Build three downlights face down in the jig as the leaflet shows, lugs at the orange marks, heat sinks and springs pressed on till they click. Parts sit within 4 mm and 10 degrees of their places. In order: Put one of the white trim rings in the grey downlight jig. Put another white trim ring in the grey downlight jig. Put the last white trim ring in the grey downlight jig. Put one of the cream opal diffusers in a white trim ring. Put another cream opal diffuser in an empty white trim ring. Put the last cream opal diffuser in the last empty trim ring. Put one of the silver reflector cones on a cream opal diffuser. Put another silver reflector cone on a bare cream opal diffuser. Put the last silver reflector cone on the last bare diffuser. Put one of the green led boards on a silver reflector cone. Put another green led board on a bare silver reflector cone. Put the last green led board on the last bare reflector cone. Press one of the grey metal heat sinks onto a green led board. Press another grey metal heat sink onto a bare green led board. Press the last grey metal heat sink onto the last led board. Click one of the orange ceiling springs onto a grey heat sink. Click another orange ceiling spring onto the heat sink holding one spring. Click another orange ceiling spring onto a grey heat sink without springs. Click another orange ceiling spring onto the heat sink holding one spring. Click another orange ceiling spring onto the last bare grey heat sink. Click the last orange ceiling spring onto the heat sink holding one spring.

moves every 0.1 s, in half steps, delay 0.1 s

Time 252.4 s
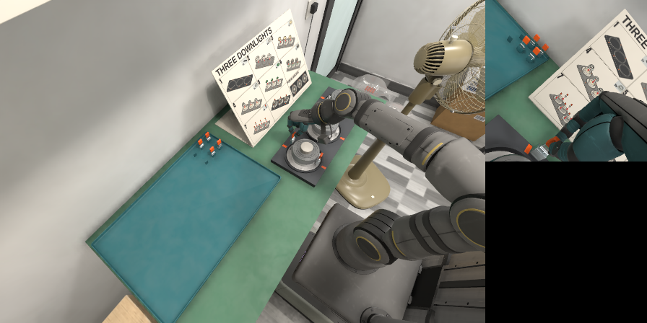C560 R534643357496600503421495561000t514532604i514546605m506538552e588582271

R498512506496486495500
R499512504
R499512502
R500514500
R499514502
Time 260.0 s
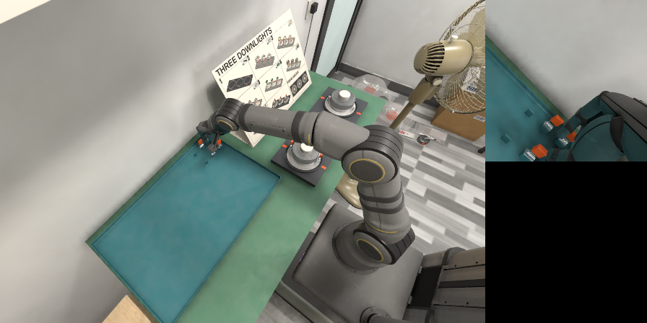C560 R466650354500600500421500561008t512525604i513554606m506536562e556590303

R500534500
R500534500
R500530500
R502522501500498500500
R502512501
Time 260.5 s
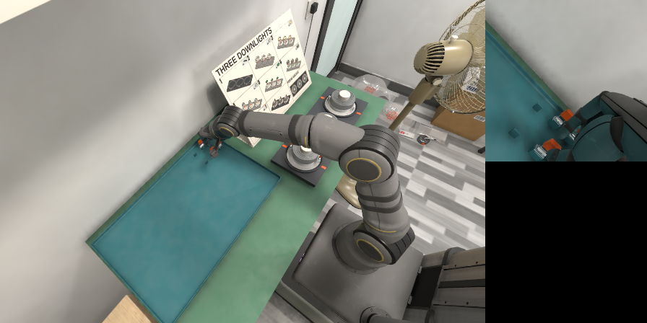C560 R466656353500600500420500560008t512525604i513554606m506536562e555591303

hold
hold
hold
Rt500502500i500495499
Rt500504500i500493499
hold
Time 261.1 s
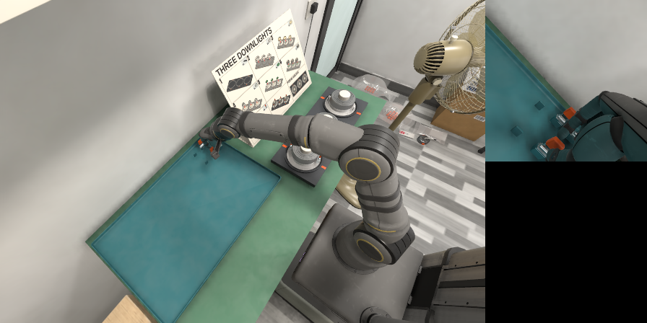C560 R466657354500600500420500559006t513526604i513552606m506536562e555591304

Rt500504500i500495500
Rt500504500i500496500
Rt500504500i500496500
Rt500501500
Rt501503499i501496499
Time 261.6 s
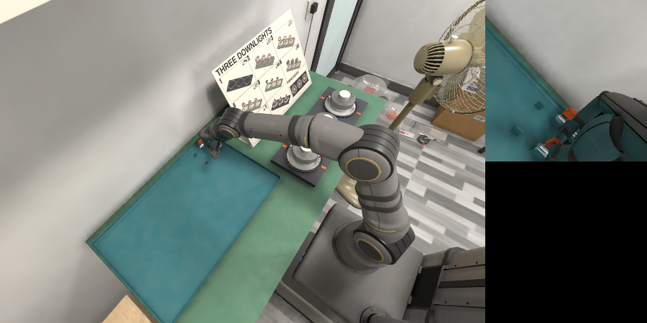C560 R466657354500600500420500559000t513530605i513546606m506536562e555591304

Rt501507497i502492496m500500498
Rt501511496i502490495m500500497
hold
Ri501490497m500500497
Rm500500497
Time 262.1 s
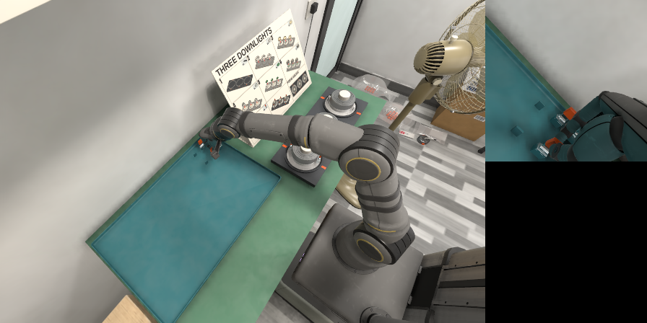C560 R466657354500600500420500559000t513531604i514545605m506536559e555591304

R499496502
R499490502i502490496m500500497
R500486500
R502480501
R502476501m500500498
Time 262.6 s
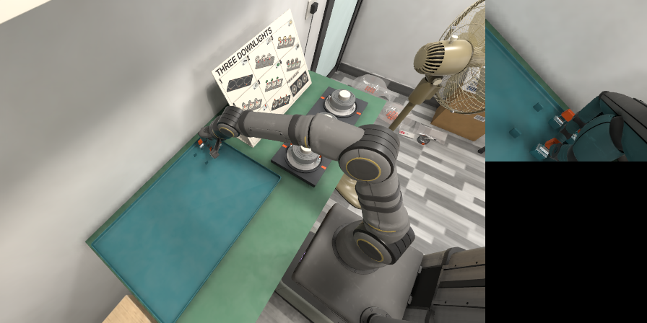C560 R466656354500600500420500559000t513531604i514544605m506536555e555591304

R502472501
R500468500
R500462500t502510497m500501499
R504444498
R516428491
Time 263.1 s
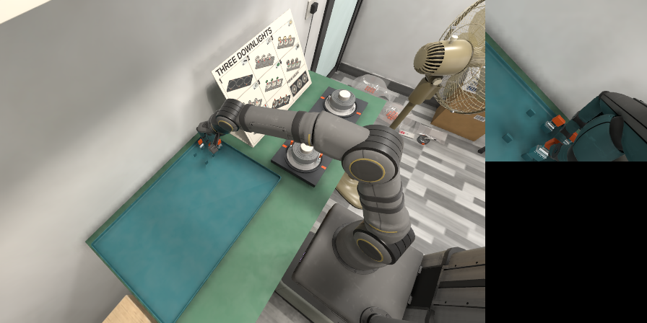C560 R466649353500600500420500559000t512531604i514544605m506537553e556590303

R541420474
R570428455502502501500
R594448438
R607468429
R612486428500502500500
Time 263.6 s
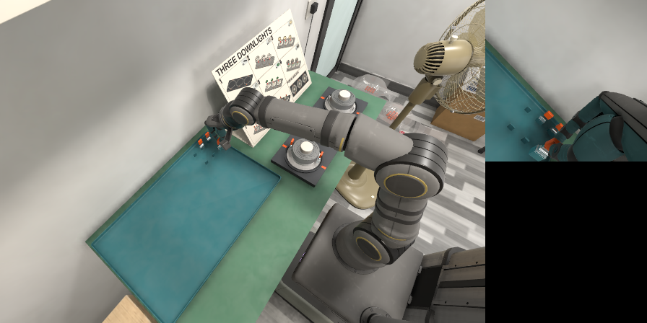C560 R478635345499600501420499560000t513531604i514544605m506537553e566584293

R616494433
R621500444
R625500456499502502500e573514390
R629502475
R630502495
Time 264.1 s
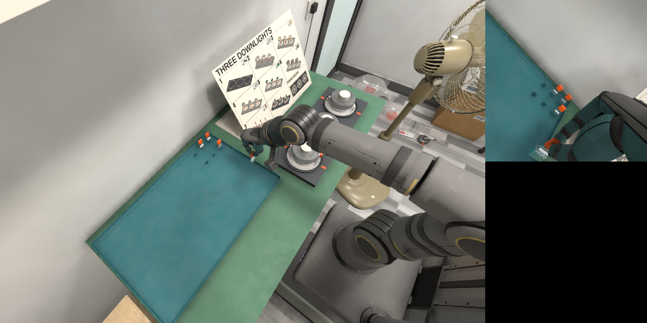C560 R503634332498600502421497561000t513531604i514544605m506537553e584582268

R629502519498502499500
R625502540
R622502559501502498500
R616502572
R611500578500502500500
